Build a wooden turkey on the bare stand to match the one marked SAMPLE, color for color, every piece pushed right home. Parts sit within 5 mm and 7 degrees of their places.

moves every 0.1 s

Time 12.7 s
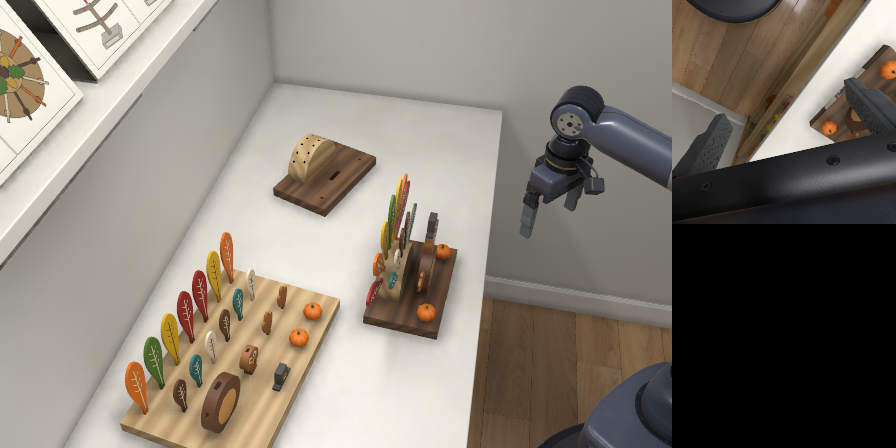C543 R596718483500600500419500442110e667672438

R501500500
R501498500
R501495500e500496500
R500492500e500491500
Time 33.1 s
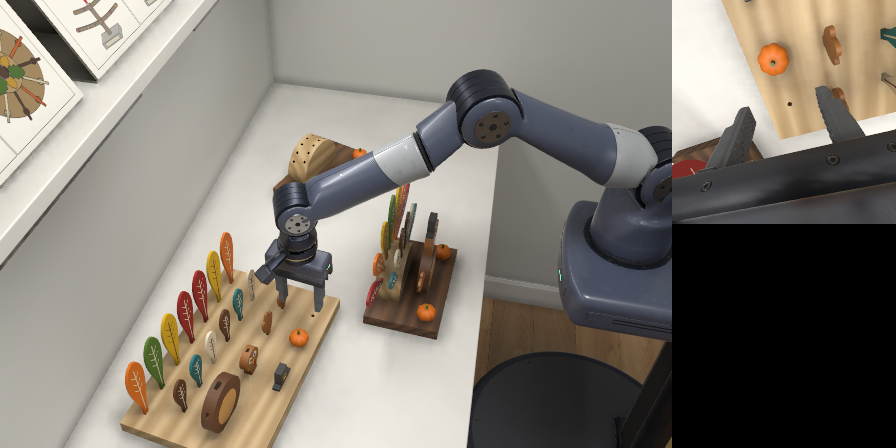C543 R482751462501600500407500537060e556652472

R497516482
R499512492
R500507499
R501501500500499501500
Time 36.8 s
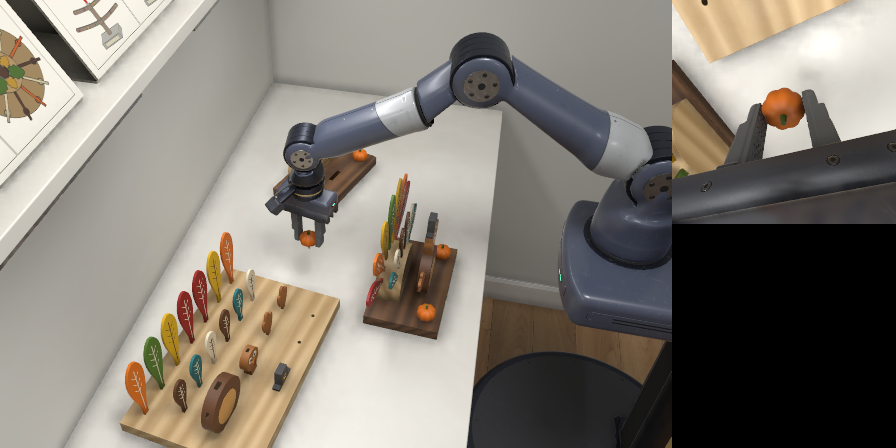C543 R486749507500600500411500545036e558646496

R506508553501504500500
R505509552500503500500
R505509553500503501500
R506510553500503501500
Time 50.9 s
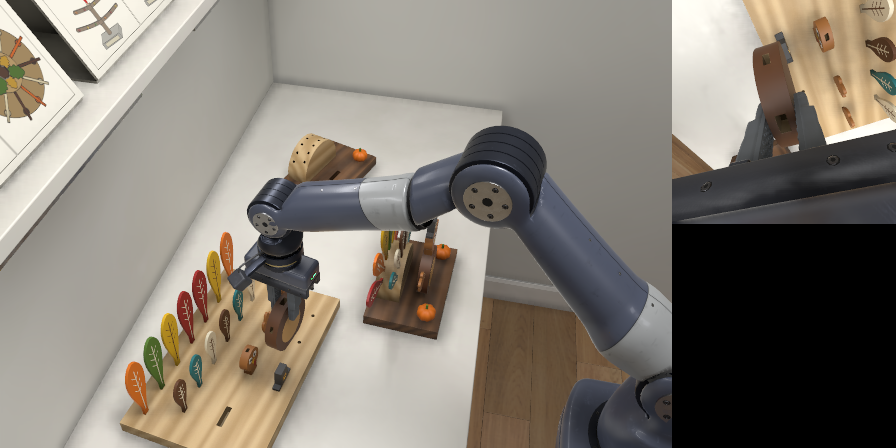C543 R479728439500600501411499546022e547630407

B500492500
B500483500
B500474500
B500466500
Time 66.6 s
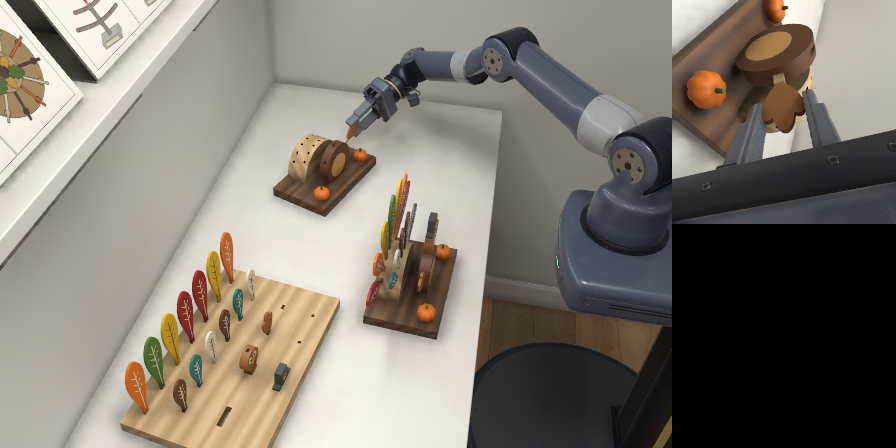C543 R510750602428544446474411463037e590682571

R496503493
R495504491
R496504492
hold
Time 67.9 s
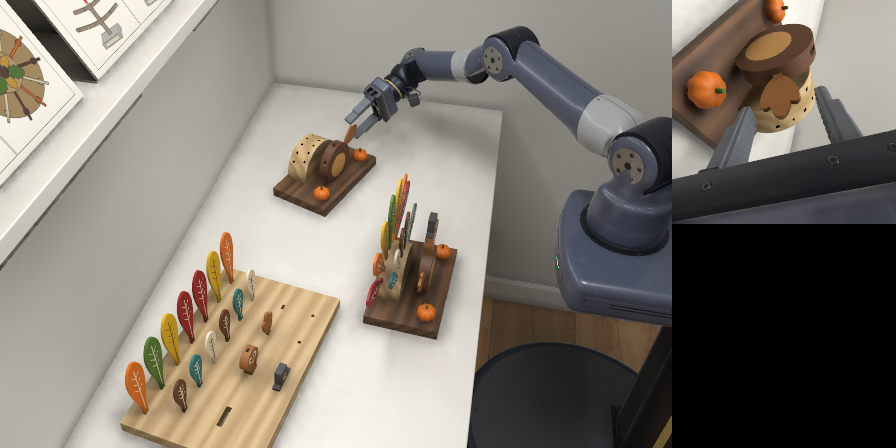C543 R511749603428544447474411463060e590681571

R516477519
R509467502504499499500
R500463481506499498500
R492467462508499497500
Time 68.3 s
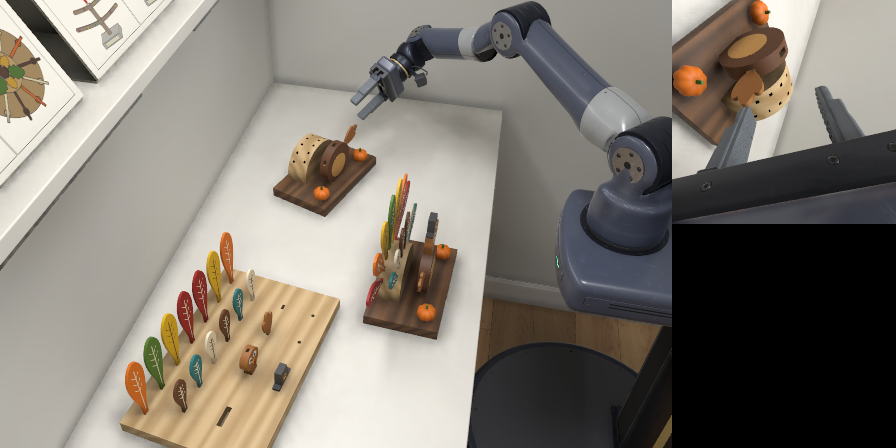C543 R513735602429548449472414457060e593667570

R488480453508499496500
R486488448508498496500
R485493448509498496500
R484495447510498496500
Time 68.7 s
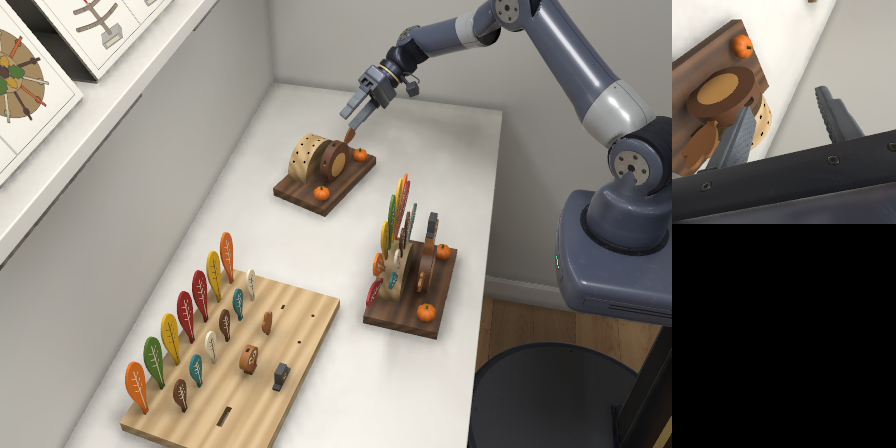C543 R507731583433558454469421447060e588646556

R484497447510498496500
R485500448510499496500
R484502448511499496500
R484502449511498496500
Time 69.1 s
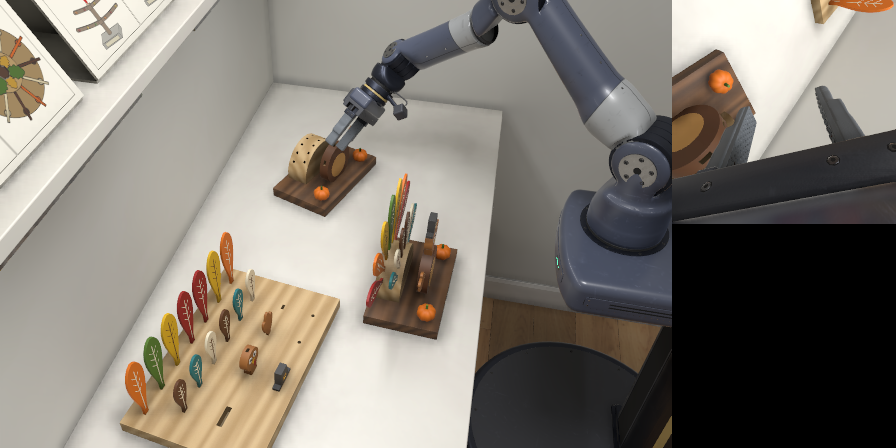C543 R499731558438570464465434433060e583634541

R484503448511498496500
R485504449511498496500
R484505449512498495500
R484505449512499495500
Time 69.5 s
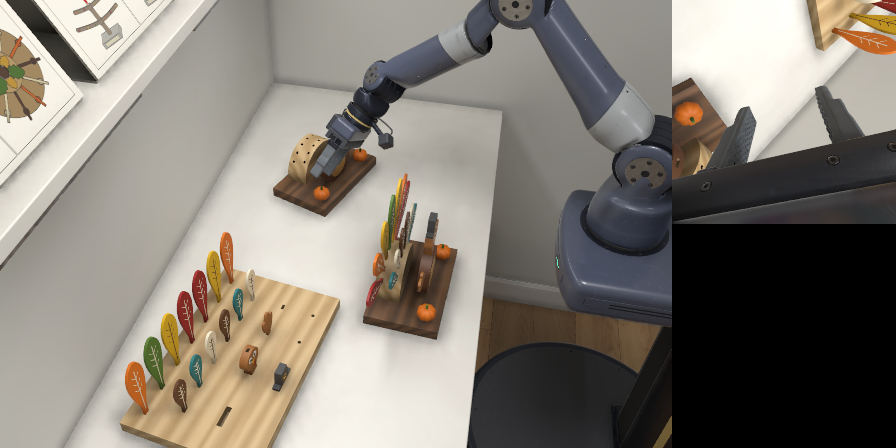C543 R491733536444579475463449422060e578628525

R484506449511499496500
R484507450511498496500
R484507451511498495500
R484507450511499496500
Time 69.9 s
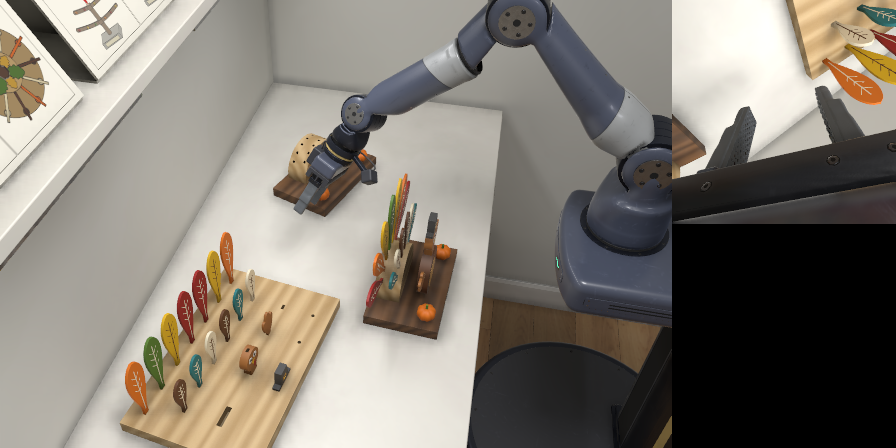C543 R484736517450585486462464415060e573627509

R485508451511499496500
R485509450511499496500
R484510450510499496500
R484511451509499496500
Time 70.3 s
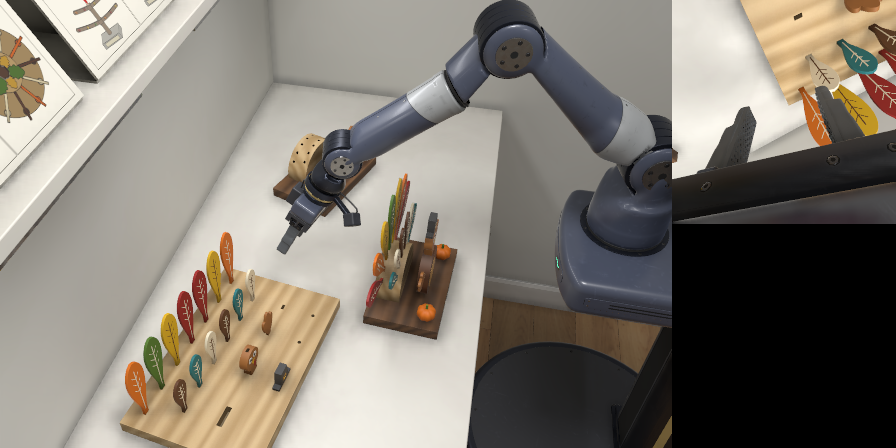C543 R475741492456590500462482409060e567632494

R484511452509499497500
R484512452509499497500
R485513453508499497500
R487514459506499498500
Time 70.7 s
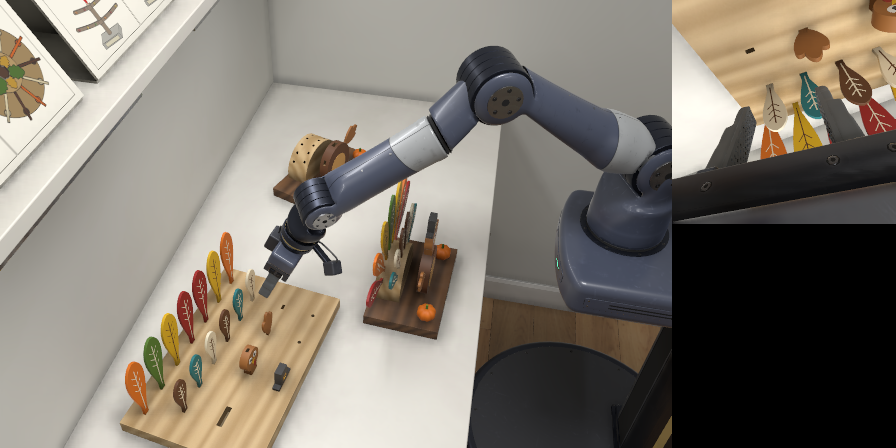C543 R469746474460591510463494407060e561644479

R490513467505499499500
R493512478503500499500
R497510488502500499500
R499505496
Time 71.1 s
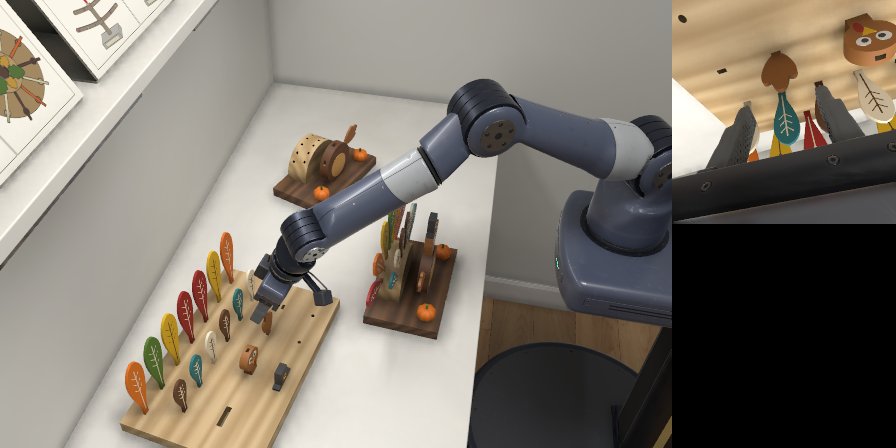C543 R465752463463592515463500407060e557654472

hold
hold
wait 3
R502499502
hold
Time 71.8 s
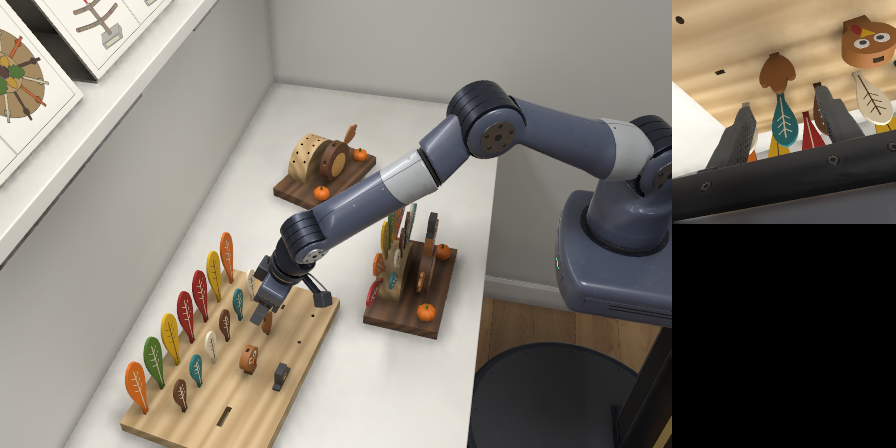C543 R465752463462591515463500407060e557654472

R501498502
hold
hold
R501506500500500501500
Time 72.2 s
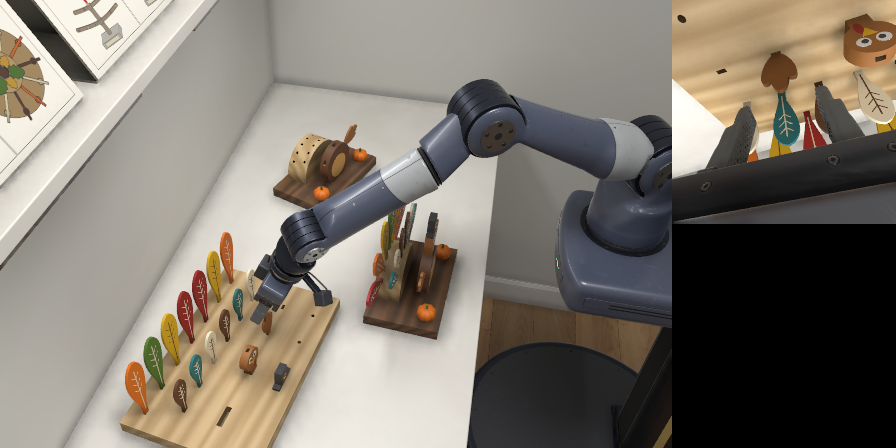C543 R465752464462591515463500407060e557654472

R500512500
R501517501
R500517501500500501500
R501515501
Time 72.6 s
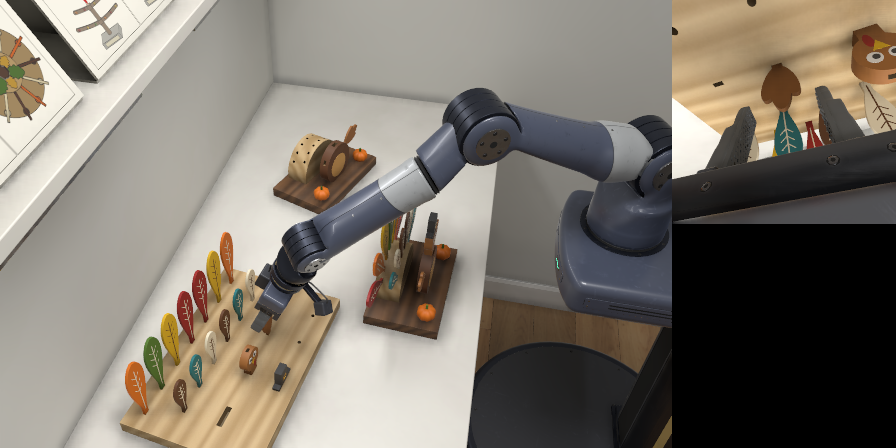C543 R464759464461591515463500407060e556658471

R501512500
R501509501
R501506501
R501503501
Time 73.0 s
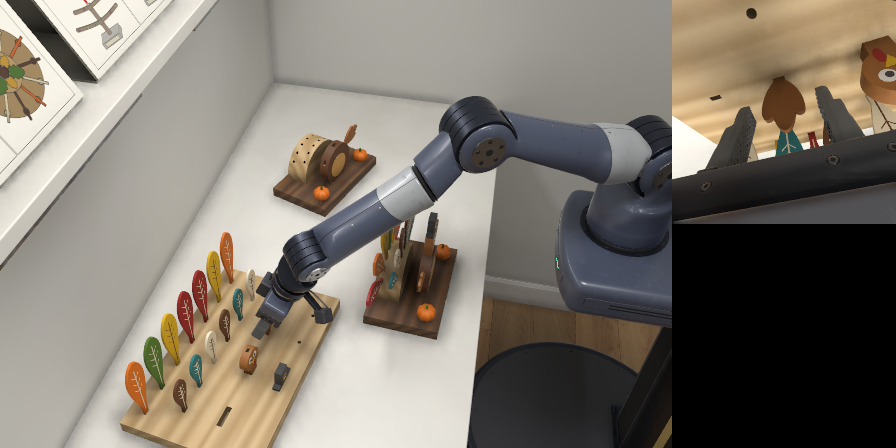C543 R465764464461591515464500407060e555661471

hold
hold
R501498500500500500460
R501498500500500500460
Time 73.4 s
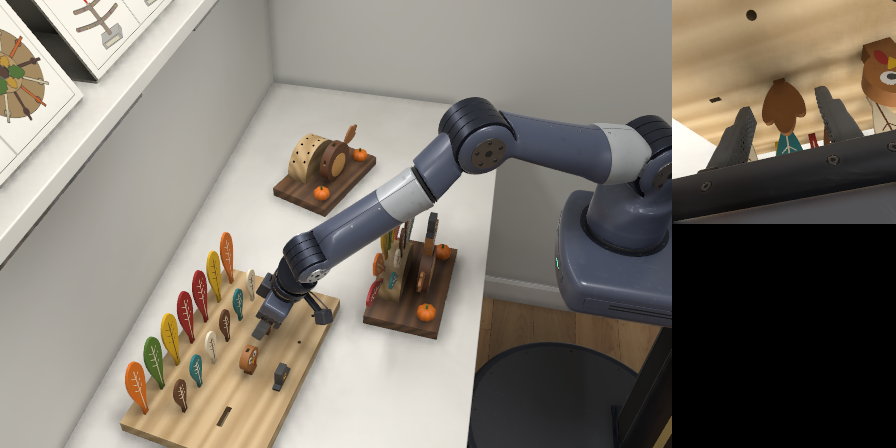C543 R465764464461591515464500407055e555661471

R501499500500500500460
R501499501500500500460
R501499501500500500462
hold
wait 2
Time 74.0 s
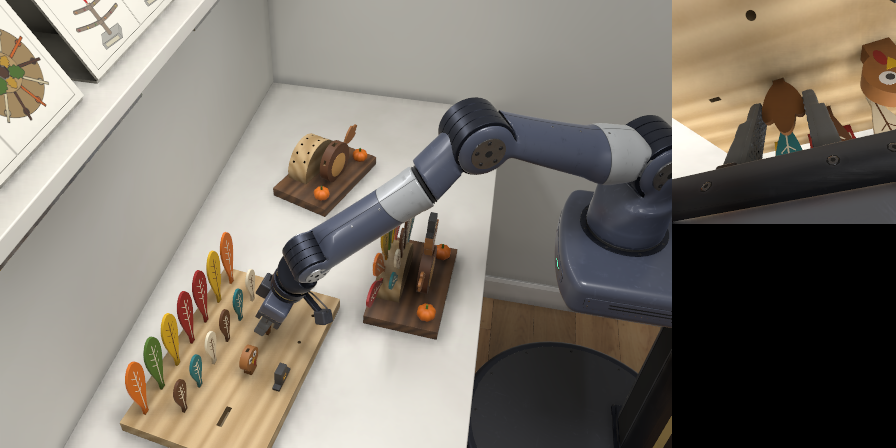C543 R465764463461591515464500407037e555661471

R501490501499500501500
R501480501
R502471501
R502469504501500500500
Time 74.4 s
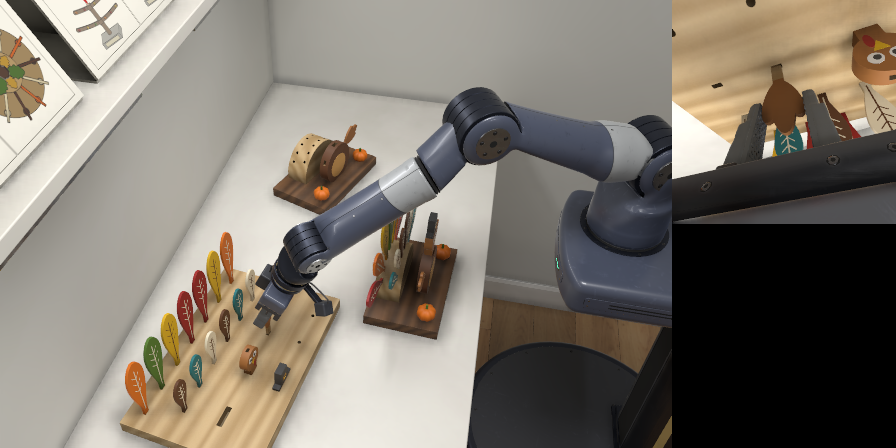C543 R465757464460591514464499407037e556656472

R504475521504501498500
R508484540508502495500
R509491552512502494500
R510494556514503493500
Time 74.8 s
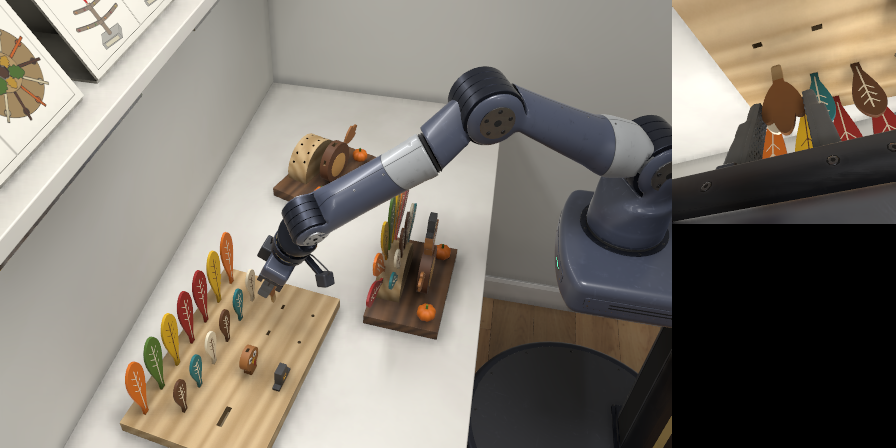C543 R467749478466591525462511408037e558650477

R511496556515504493500
R511497556516504492500
R510498554517503492500
R510497553517503492500
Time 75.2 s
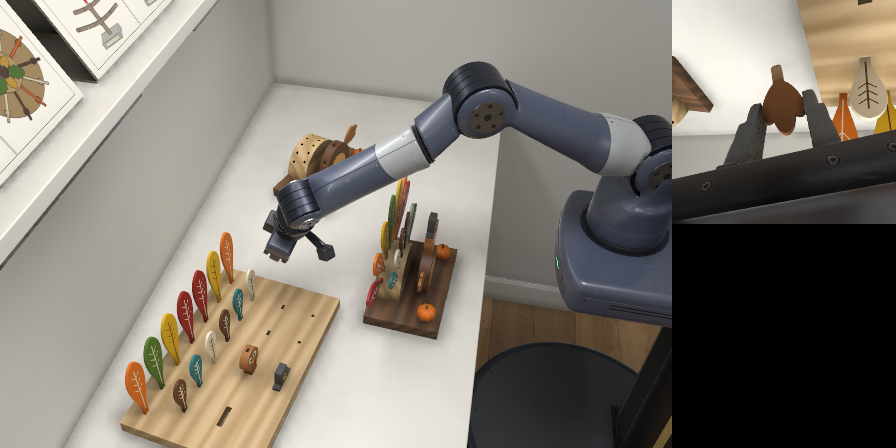C543 R471748501478586546461536415037e556652482

R511498551516504492500
R510498551516504492500
R510498550517504492500
R510497550517503492500
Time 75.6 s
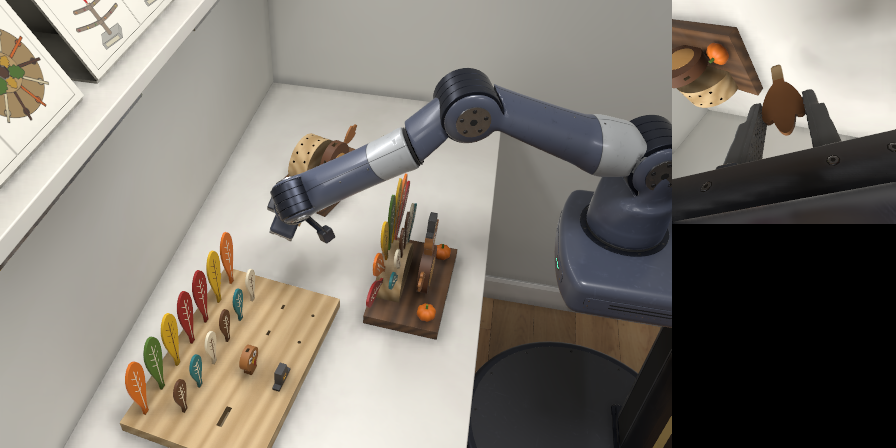C543 R476747523492574566462559429037e553659488

R510498552516503492500
R511498554516504492500
R511498554516504492500
R510499552514503493500
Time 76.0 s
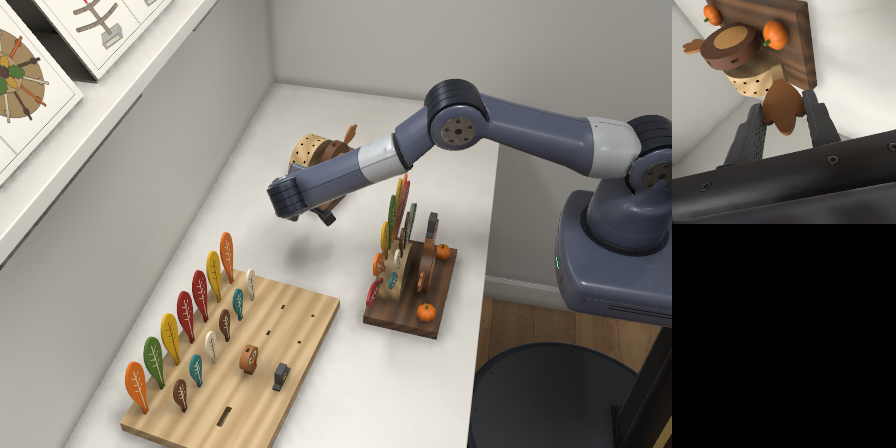C543 R480747546504557582468579447037e550668495

R509499547512502495500
R508499538509501496500
R507500526506501497500
R505500516
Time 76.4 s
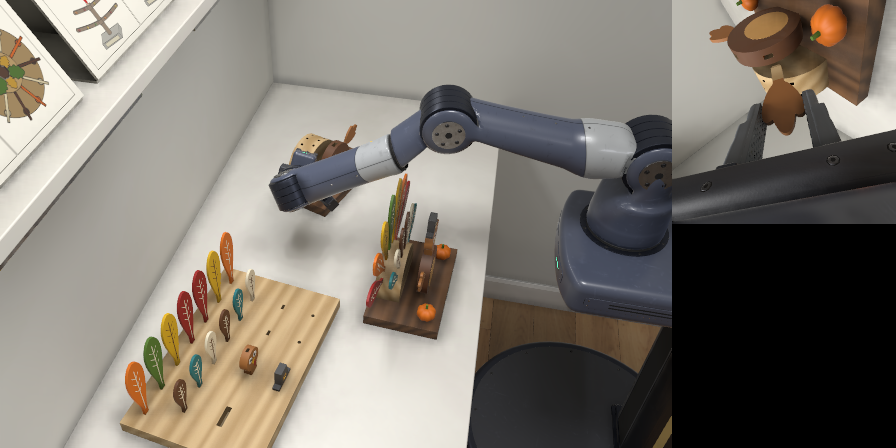C543 R484747563510545589473587459037e549675502

R503500507501500499500
R501499502501500500500
hold
hold
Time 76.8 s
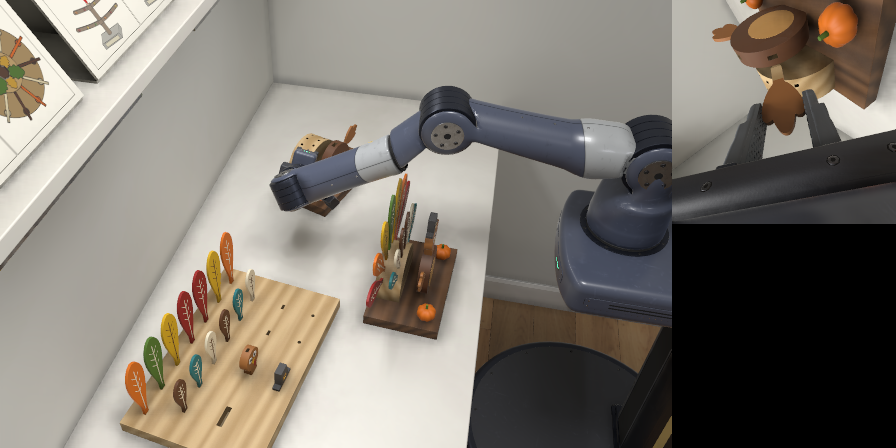C543 R484747564510543590473588461037e549676503

hold
hold
R504501503499499500500
R507502506499498499500
R507502508
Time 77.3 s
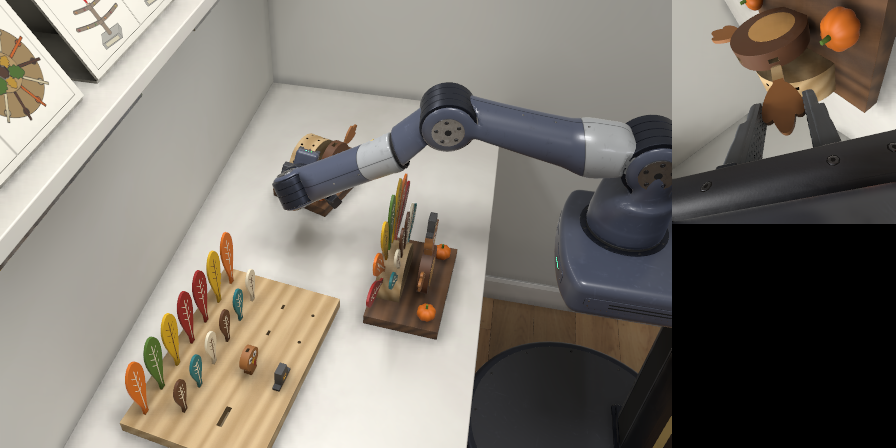C543 R485748565510544589474588460037e549674504

R506503507
R505504507
R504503507
R503501504
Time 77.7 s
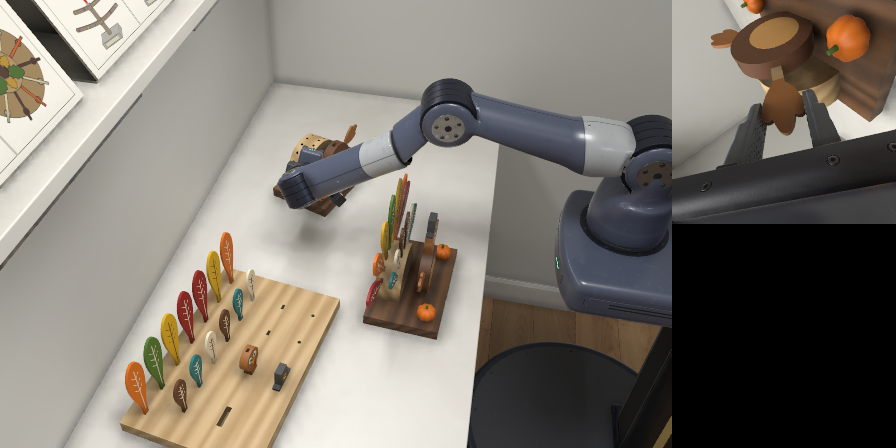C543 R487749568509544589475588460037e549673505

hold
hold
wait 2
R503502504
R506504508
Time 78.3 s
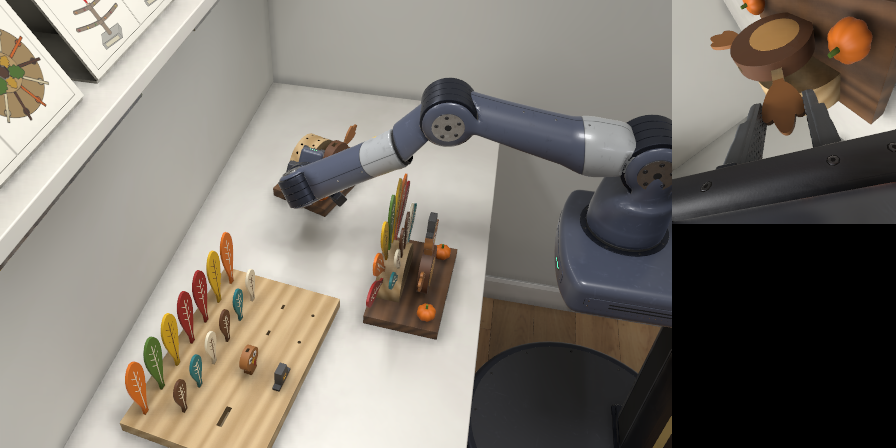C543 R488750569509544589475588459037e550673506

R506505509
R505503507
R503502504
hold
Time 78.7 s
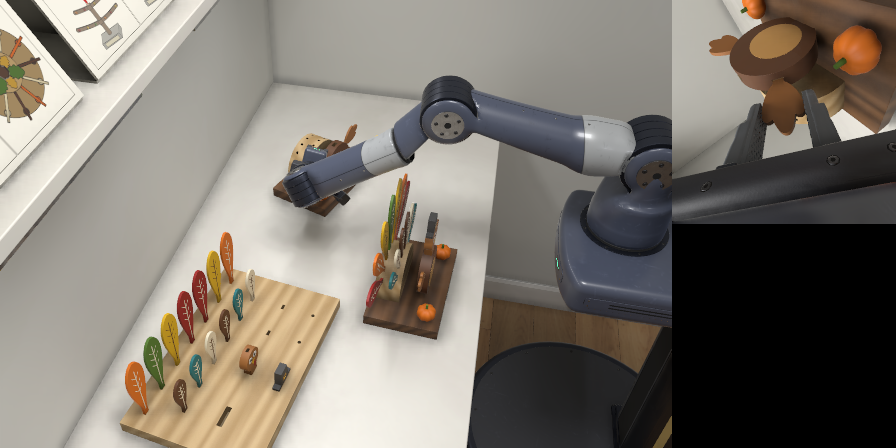C543 R489751572509544589475588460037e550673507

R502501502
hold
R502501502500500500513
hold
R501499501
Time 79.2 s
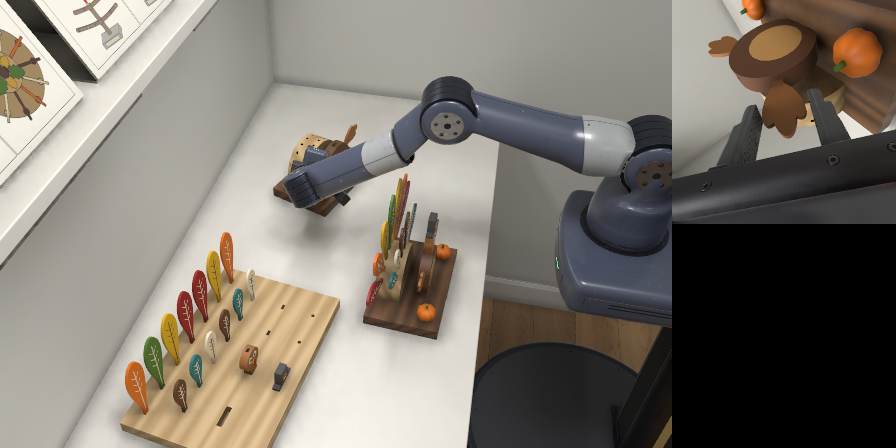C543 R490752572509544590475588460050e550674508

R500498499
R500497497
R496494492
R492490486500500501518
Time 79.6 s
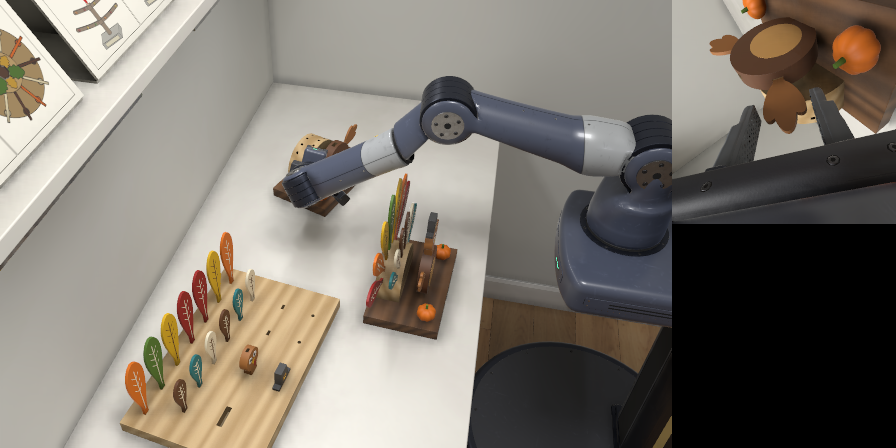C543 R489751571509544589475588460050e550673507

R488485478499500501500
R485480472498500501500
R484476464496499502500
R486476457492499504500
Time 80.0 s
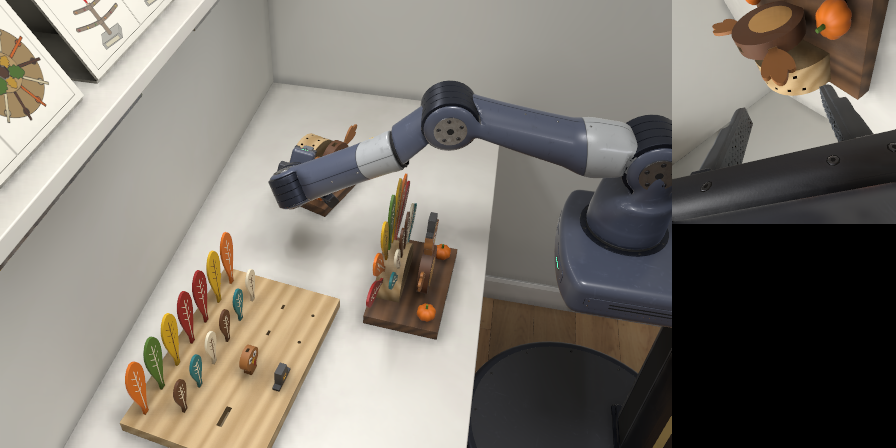C543 R482743559508547588474586457068e549671500

R487481450490498505500
R488488447489498505500
R488494445487498506500
R489496444486498507500
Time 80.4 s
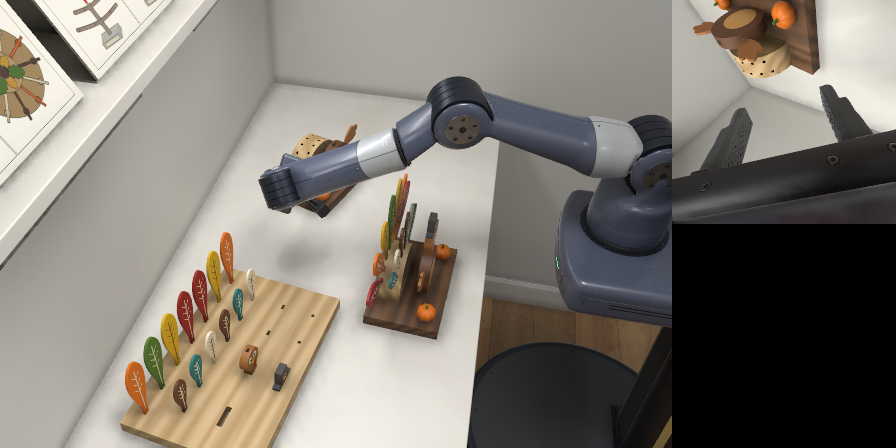C543 R476737536501561579468575442068e551664490

R490498444486497507500
R490501442485497507500
R490502443485497507500
R490503443485498508500
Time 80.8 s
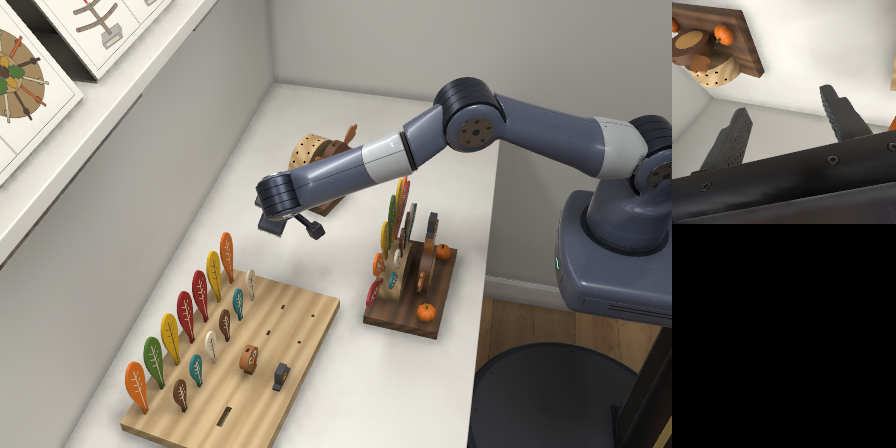C543 R470738511491576565464558427068e553659482

R490504442484498508500
R490505442484497508500
R490505443485497507500
R491506442485497507500
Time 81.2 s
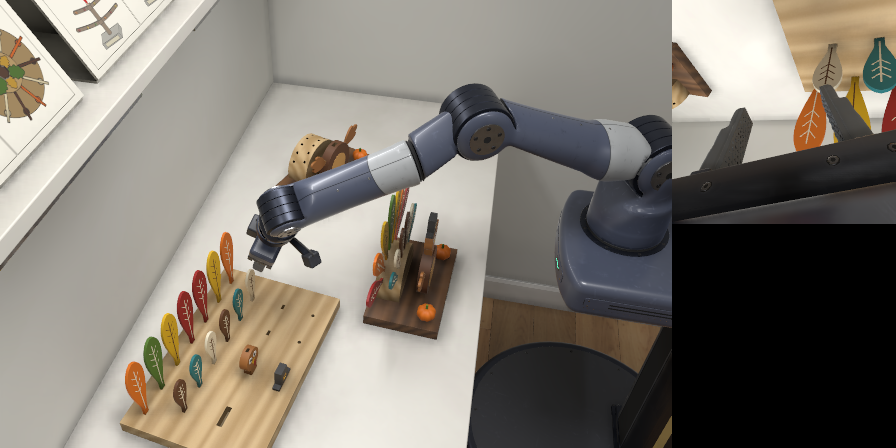C543 R465740485479586546461535415068e555658474

R491508444486497507500
R491509443486497507500
R491511443487498507500
R492513446488498506500
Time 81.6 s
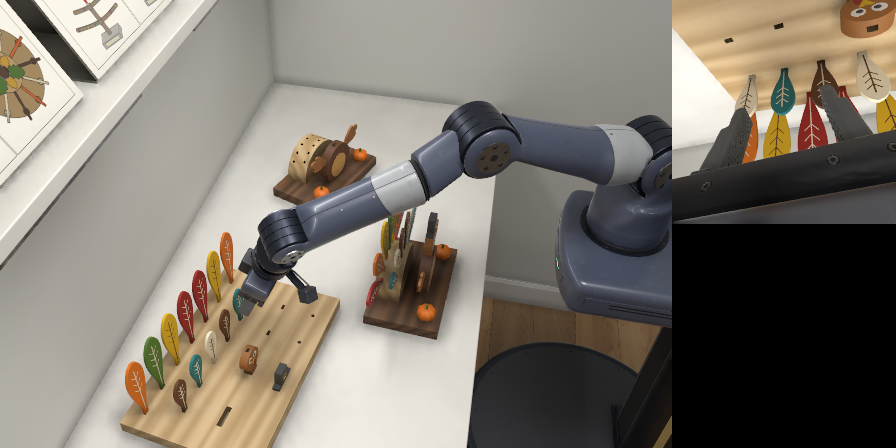C543 R461743463470591529461516409068e556662467

R494514452490498505500
R495515461492498504500
R497514475495499503500
R499511488497499502500
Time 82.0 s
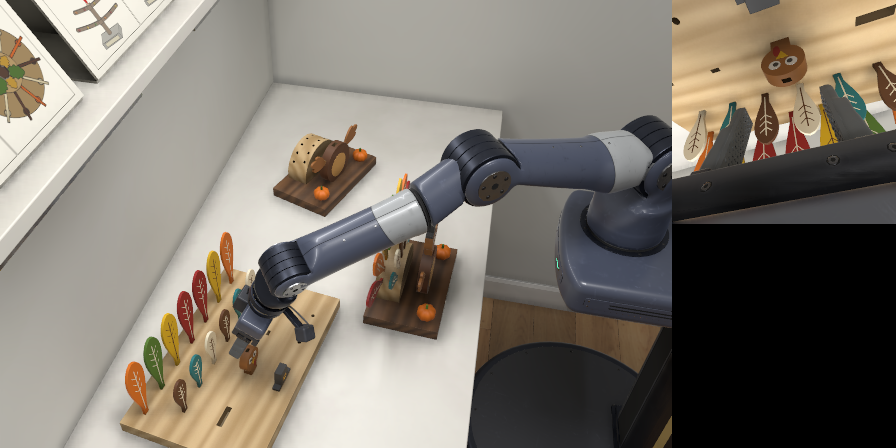C543 R458751443463591516463501407068e555670461

R500505497
hold
R501499501
hold
R501500501
